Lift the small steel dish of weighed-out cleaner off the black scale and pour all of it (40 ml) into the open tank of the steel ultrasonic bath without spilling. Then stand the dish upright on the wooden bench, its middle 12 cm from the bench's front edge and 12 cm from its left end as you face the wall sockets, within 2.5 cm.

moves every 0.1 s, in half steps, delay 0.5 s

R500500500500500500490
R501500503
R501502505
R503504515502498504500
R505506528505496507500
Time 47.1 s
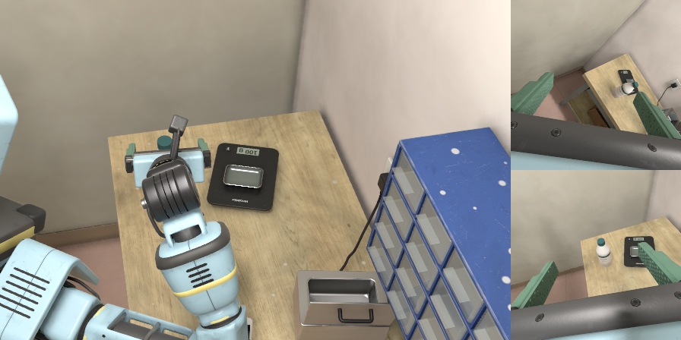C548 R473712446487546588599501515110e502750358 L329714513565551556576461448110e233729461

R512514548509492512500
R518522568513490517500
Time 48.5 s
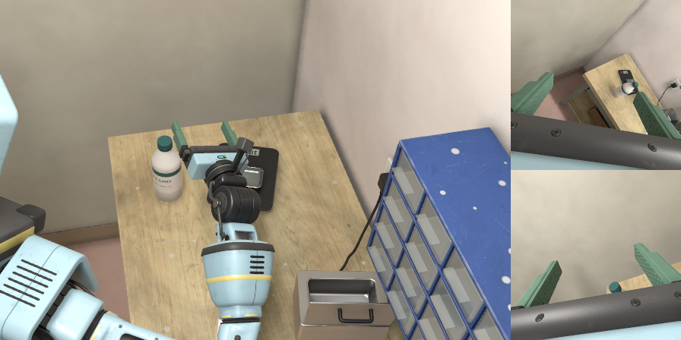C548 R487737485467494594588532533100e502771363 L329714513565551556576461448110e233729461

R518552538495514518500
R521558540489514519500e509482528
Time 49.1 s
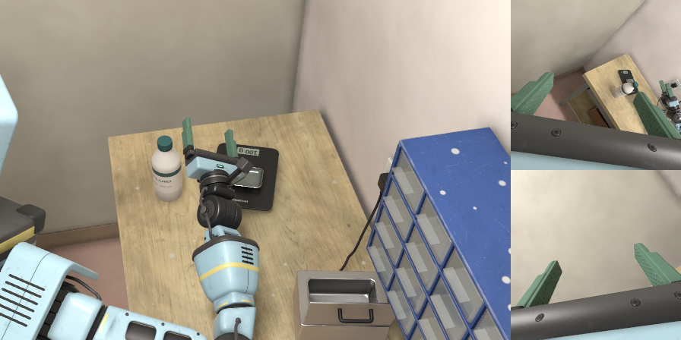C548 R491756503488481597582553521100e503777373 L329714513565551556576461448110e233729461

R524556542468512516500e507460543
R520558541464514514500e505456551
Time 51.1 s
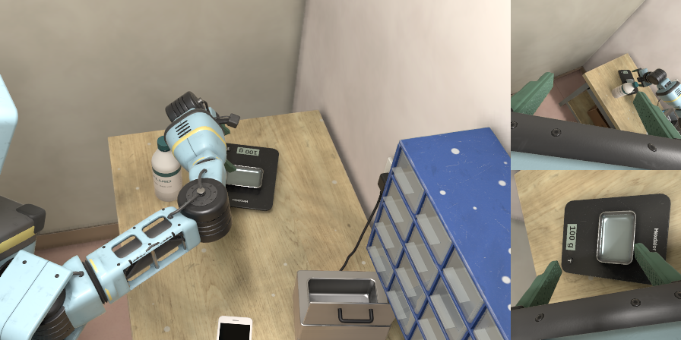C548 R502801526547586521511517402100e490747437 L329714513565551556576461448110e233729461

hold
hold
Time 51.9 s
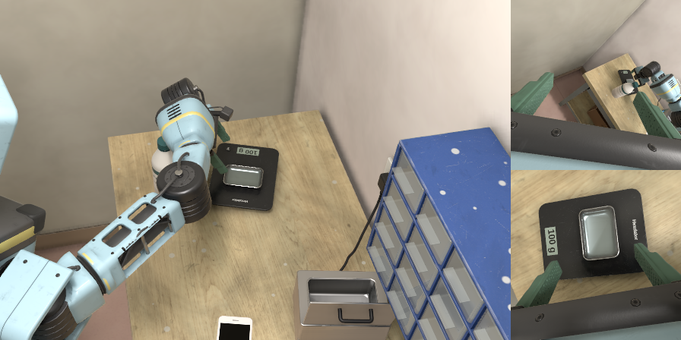C548 R500803524548588498495500400100e479748449 L329714513565551556576461448110e233729461

R505546499
R503528499
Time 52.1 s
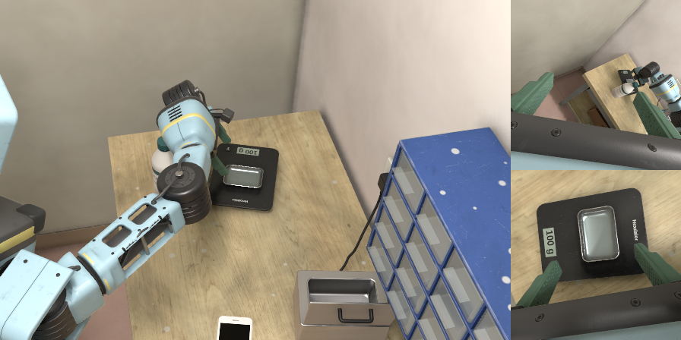C548 R502807523549587496492500400100e478750449 L329714513565551556576461448110e233729461

R502514501
R502506501
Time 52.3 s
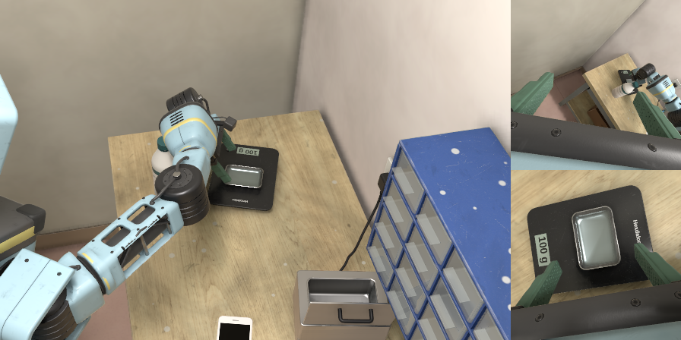C548 R504814523550587493487500401100e477753451 L329714513565551556576461448110e233729461

hold
hold
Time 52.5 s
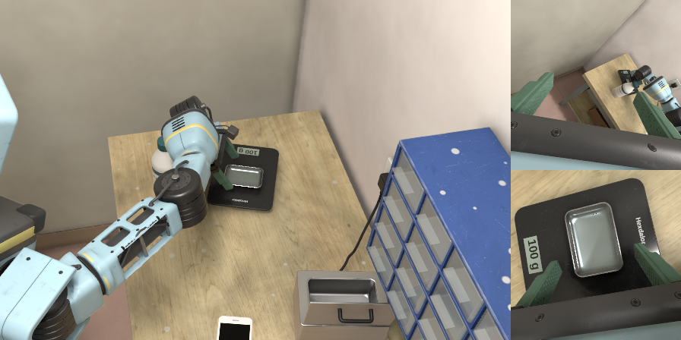C548 R505818522550587493486499401100e477755451 L329714513565551556576461448110e233729461

R500500500500500500460
R500500500500500500460
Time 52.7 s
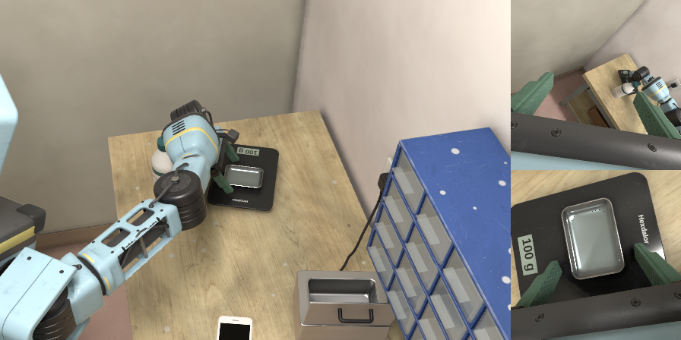C548 R505821522550587493486500401100e476758451 L329714513565551556576461448110e233729461

R500500500500500500460
R500500500500500500460
R501500498500500500490
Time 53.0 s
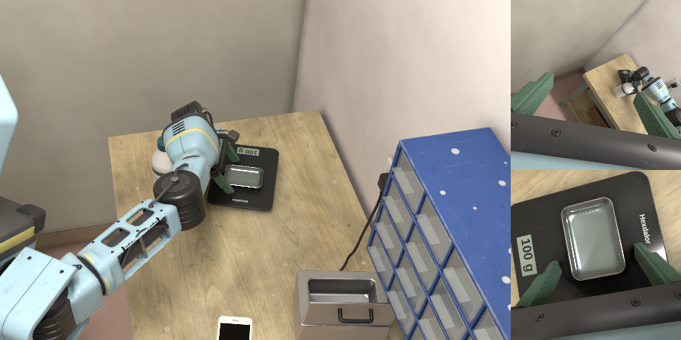C548 R505821522550587493486500401100e476758451 L329714513565551556576461448110e233729461

R500500500500500500490
R500500500500500500490
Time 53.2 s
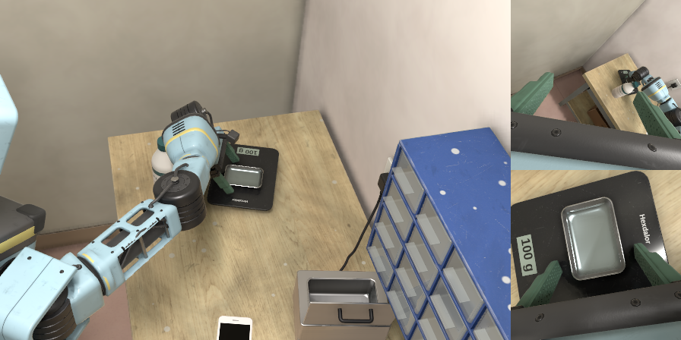C548 R505821522550587493486500401085e476758451 L329714513565551556576461448110e233729461

R500494500
R500486500
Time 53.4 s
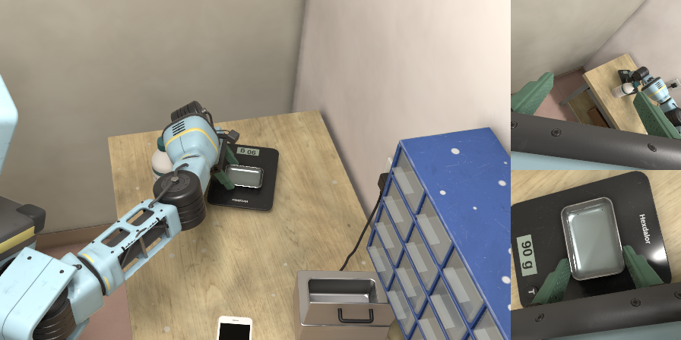C548 R505821522550586493486500401069e476758451 L329714513565551556576461448110e233729461

R500474500
R500466500
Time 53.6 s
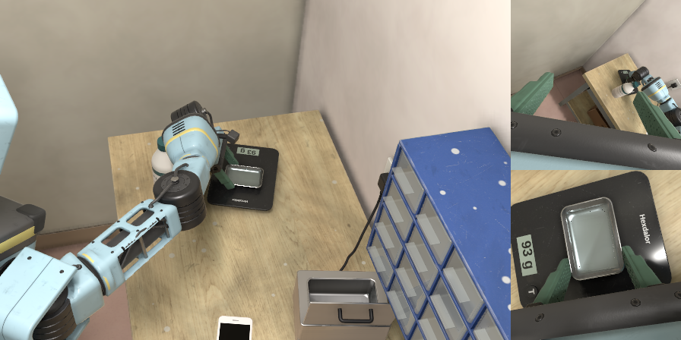C548 R505821522550586493487500401068e476758451 L329714513565551556576461448110e233729461

R500462500
R500466500
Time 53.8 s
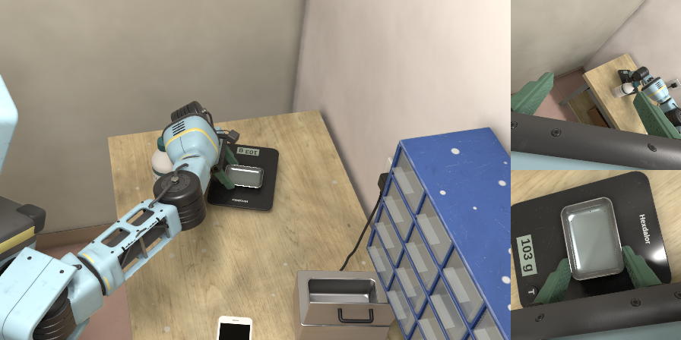C548 R505821522550587493487500401068e476758451 L329714513565551556576461448110e233729461

R500472500
R500480500
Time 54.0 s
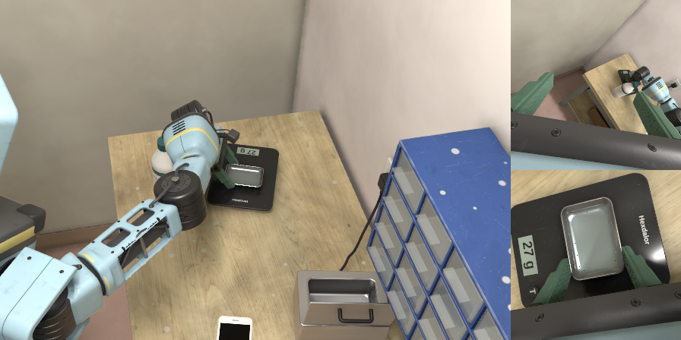C548 R505820522550587493487500401068e477757451 L329714513565551556576461448110e233729461

hold
hold
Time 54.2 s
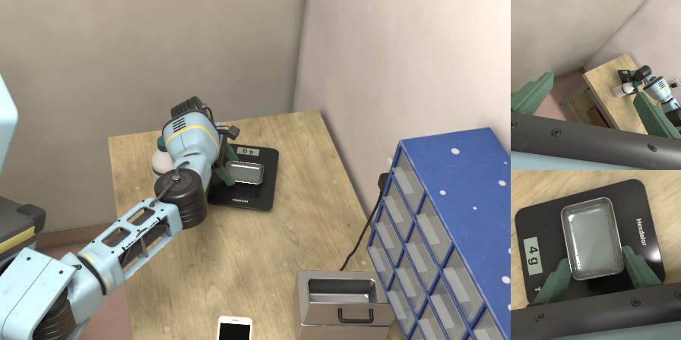C548 R505815522549587493487500401068e477754451 L329714513565551556576461448110e233729461

hold
hold
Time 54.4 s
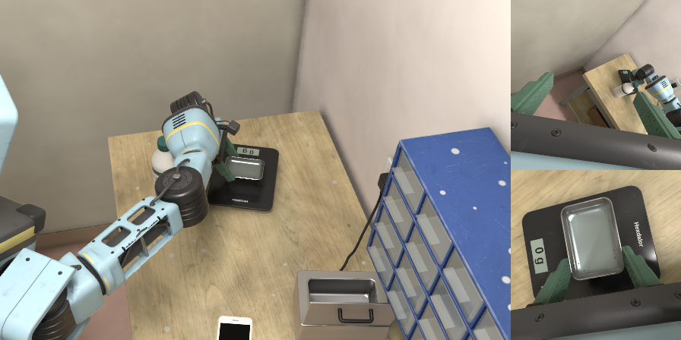C548 R505812522549587493487500401068e478753450 L329714513565551556576461448110e233729461

R501498498501500498500
R501496498
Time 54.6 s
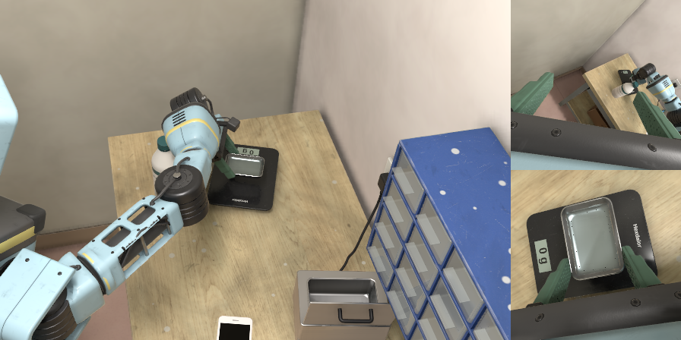C548 R505810522549587493487500401068e478752450 L329714513565551556576461448110e233729461

R505492496
R507488492
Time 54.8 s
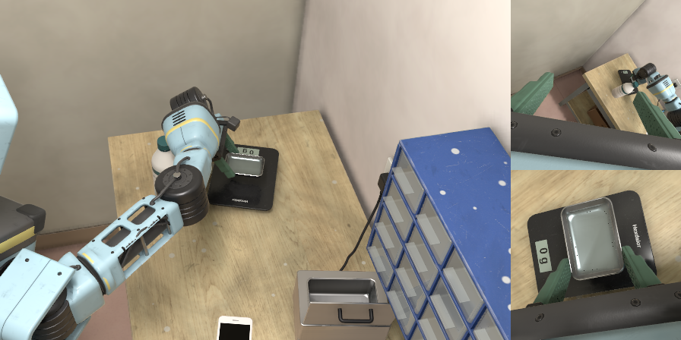C548 R505810522549587493487500401068e478752450 L329714513565551556576461448110e233729461

R512482486500502500500
R518474480
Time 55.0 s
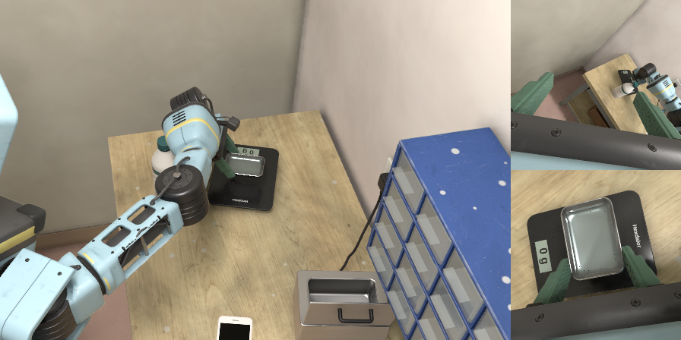C548 R505810522549587493487500401068e478752450 L329714513565551556576461448110e233729461

R527466469500502500500e528472472
R535462460500504500500
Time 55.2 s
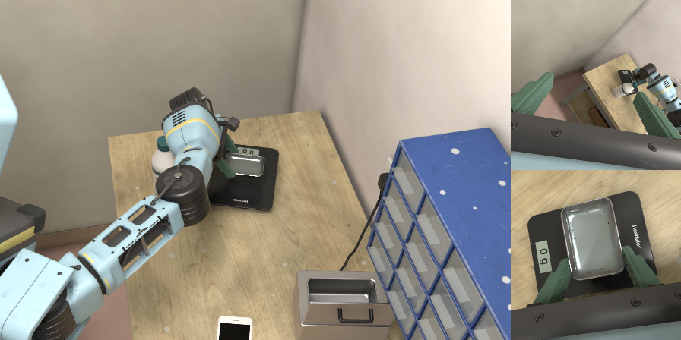C548 R505810522550586493487500401068e478752450 L329714513565551556576461448110e233729461

R543458449500506500500
R551456439500508500500
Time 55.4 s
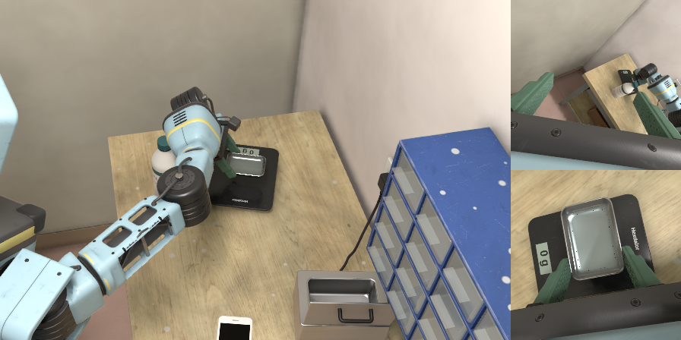C548 R506809521550586493487500401068e479751449 L329714513565551556576461448110e233729461

R558458432500512500500
R562462425498514499500
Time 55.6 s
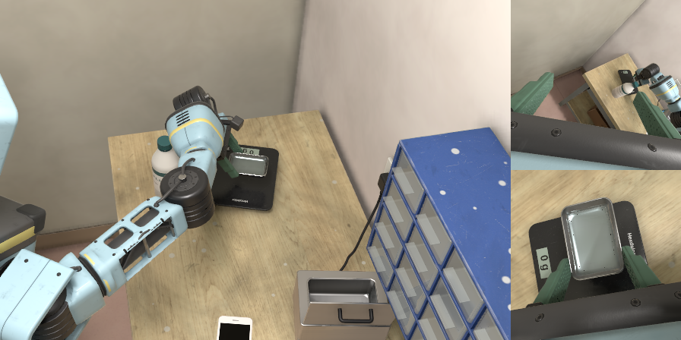C548 R508806519550586493486500401068e481750447 L329714513565551556576461448110e233729461

R563468419498514499500
R564472417500516500500e534488432
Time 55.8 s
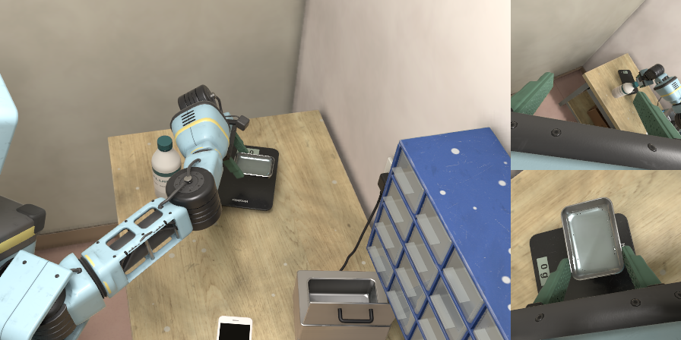C548 R512802515550586493484500401068e485747443 L329714513565551556576461448110e233729461

R563480414500520500500e529488438
R563486414500522500500
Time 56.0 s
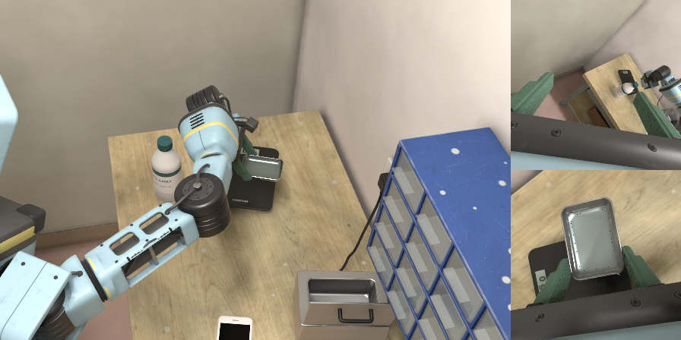C548 R519796506549587491480501402068e492743433 L329714513565551556576461448110e233729461

R562494411500524500500
R560500412500524500500
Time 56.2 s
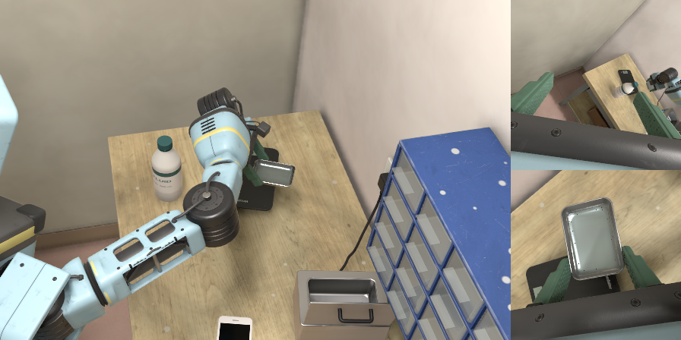C548 R524793500549586488476500403068e494743430 L329714513565551556576461448110e233729461

R557504413500526500500
R552510414498526499500
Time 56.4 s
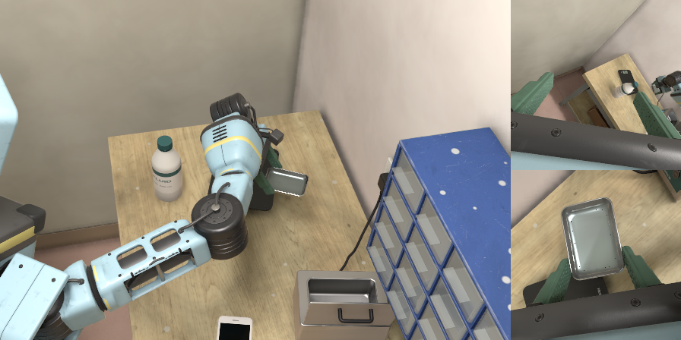C548 R533789488548586485469501405068e500741419 L329714513565551556576461448110e233729461

R548514417498526499500
R541516424500526500500e507504460
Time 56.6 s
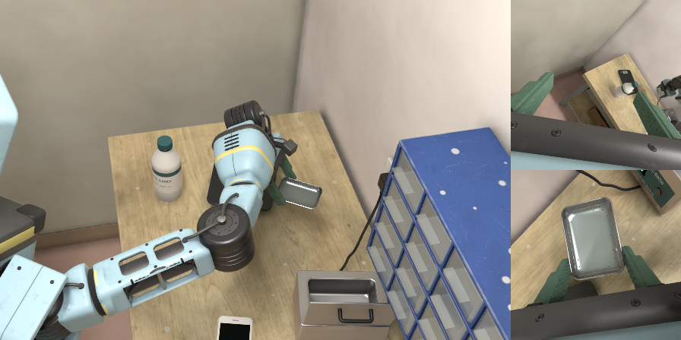C548 R538788481547587482463501407068e501741415 L329714513565551556576461448110e233729461

R533516431500524500500
R525514441500520500500
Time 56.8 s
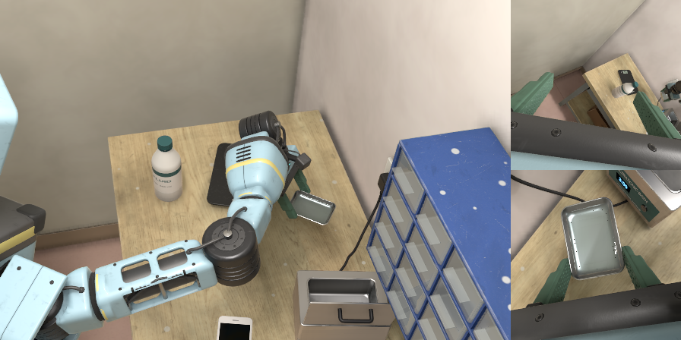C548 R546788468544587477452501412068e505743405 L329714513565551556576461448110e233729461

R519512451500514500500
R511508460500510500500
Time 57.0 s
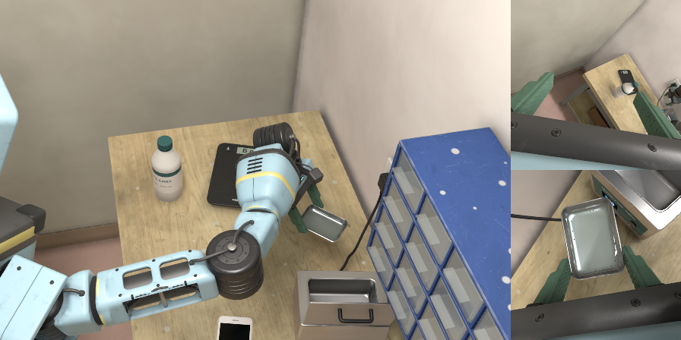C548 R550789461542587473445500416068e505743403 L329714513565551556576461448110e233729461

R504504472500506500500
R500502484
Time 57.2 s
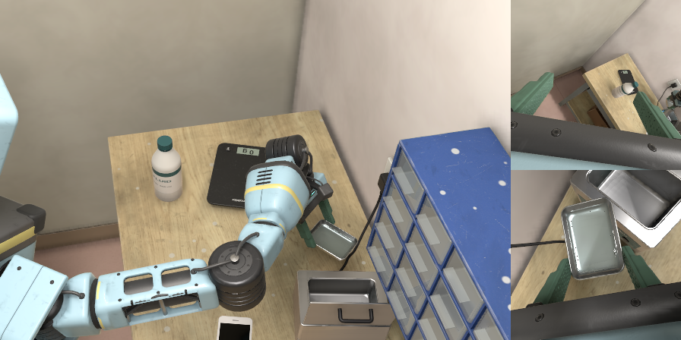C548 R556792450538587468436500424068e506744396 L329714513565551556576461448110e233729461

R499502490498502499500
hold
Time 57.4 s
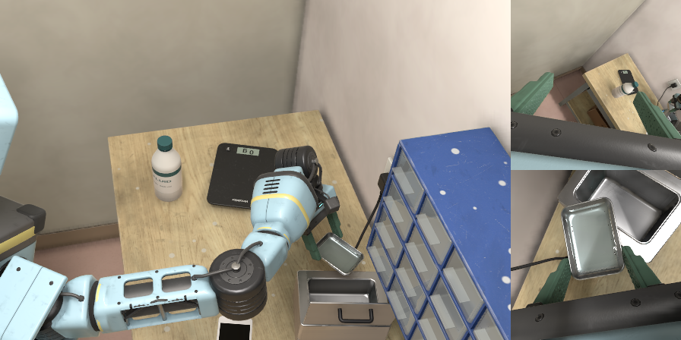C548 R558793444536587465430500428068e507746392 L329714513565551556576461448110e233729461

R500500500500500500500
R500498500
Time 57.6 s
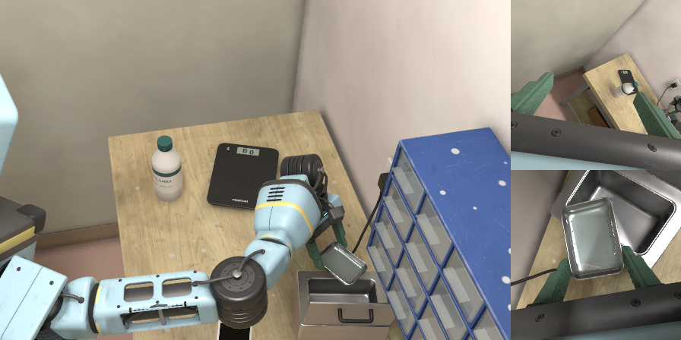C548 R559794441535587465428500430068e507746391 L329714513565551556576461448110e233729461

hold
hold
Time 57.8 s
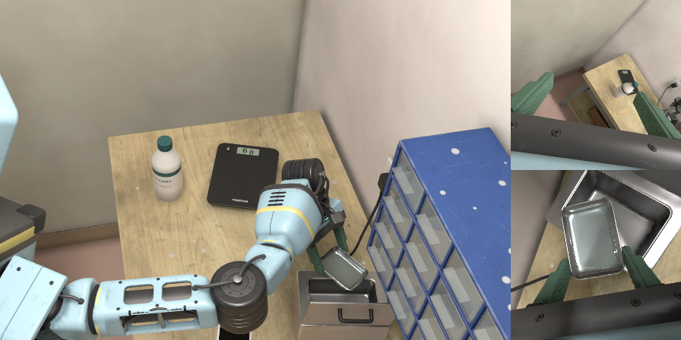C548 R559794438535587464428500431068e507747389 L329714513565551556576461448110e233729461

hold
hold
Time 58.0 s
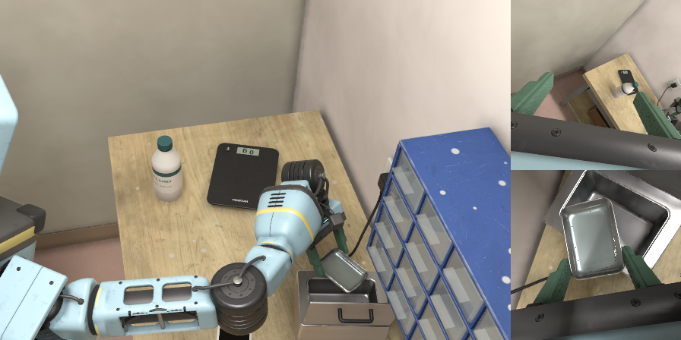C548 R559795438535586463427500431068e507747389 L329714513565551556576461448110e233729461

hold
hold
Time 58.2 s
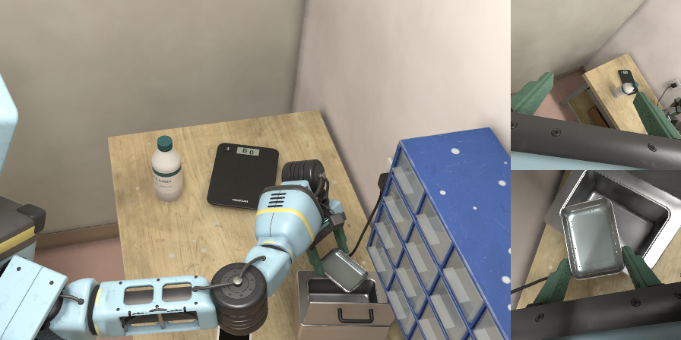C548 R559794438534587464427500431068e507747389 L329714513565551556576461448110e233729461

R500500500
R500502500503500499500
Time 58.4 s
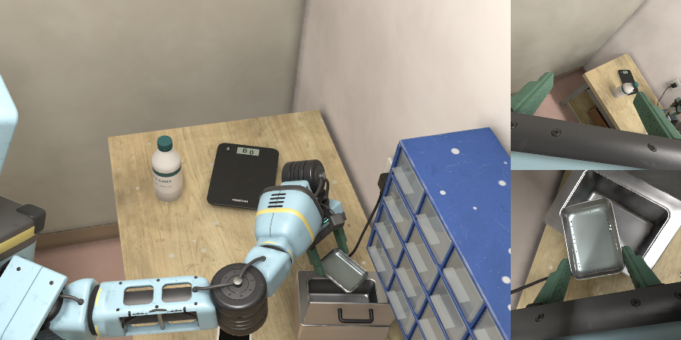C548 R559794438535587464427500431068e507747389 L329714513565551556576461448110e233729461

R500504500506502501500
R501506498508502502500
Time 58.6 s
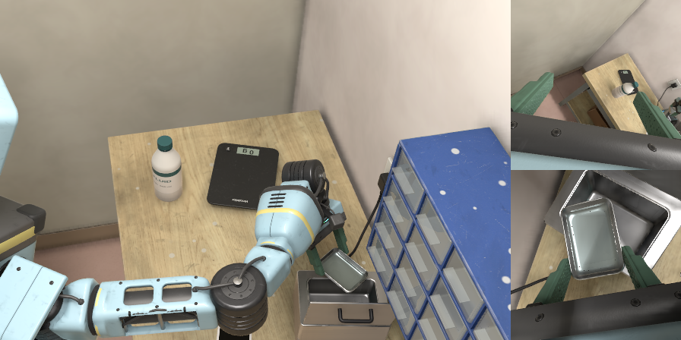C548 R559794438535587464427500431068e507747389 L329714513565551556576461448110e233729461

R502506497509502501500
R502504497512504500500
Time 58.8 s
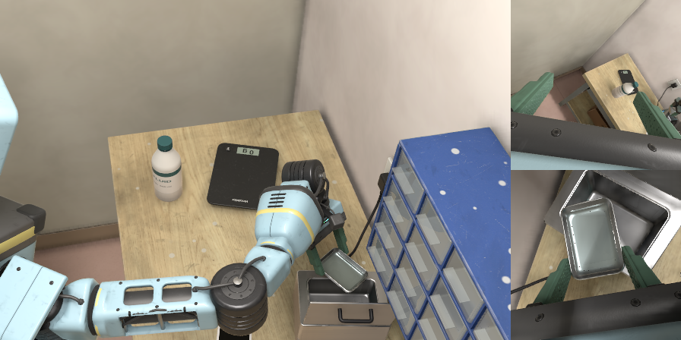C548 R559794438535587464427500431068e507747389 L329714513565551556576461448110e233729461

R501500498512504500500
R500498500511502502500
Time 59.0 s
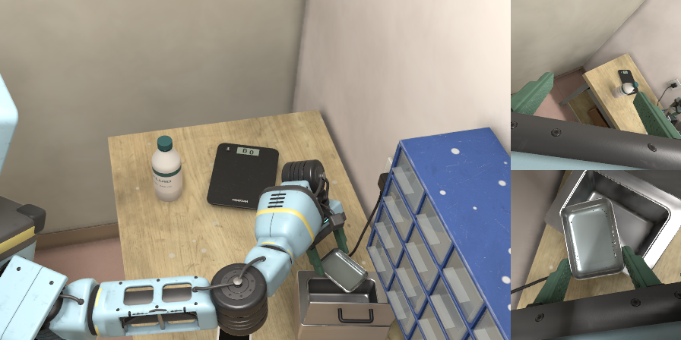C548 R559795438535587465427501431068e507747388 L329714513565551556576461448110e233729461

R500498500512502500500
R500498500512502500500
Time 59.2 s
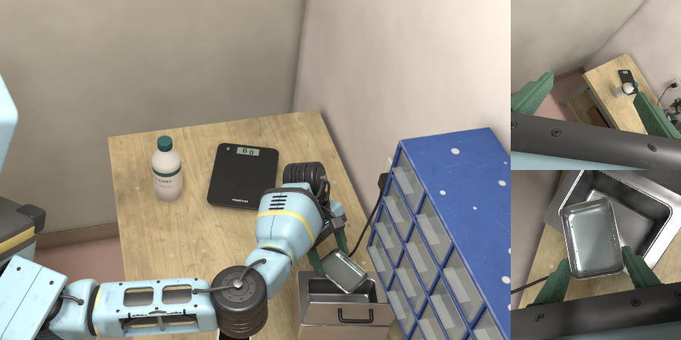C548 R559795438534588467427502432068e507747387 L329714513565551556576461448110e233729461

R500496500512504500500
R502496501512504500500
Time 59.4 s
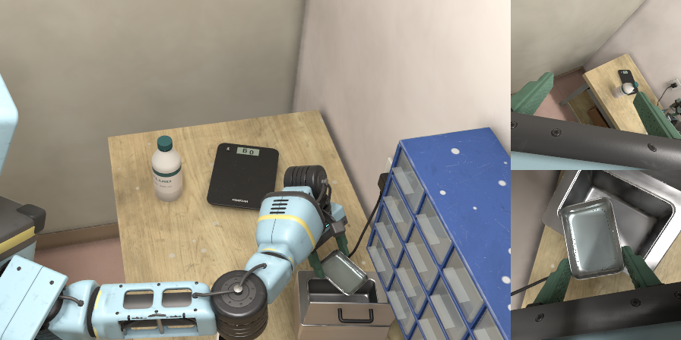C548 R559796438533590470426505433068e507747385 L329714513565551556576461448110e233729461

R500496500513502498500
R500494500513504498500
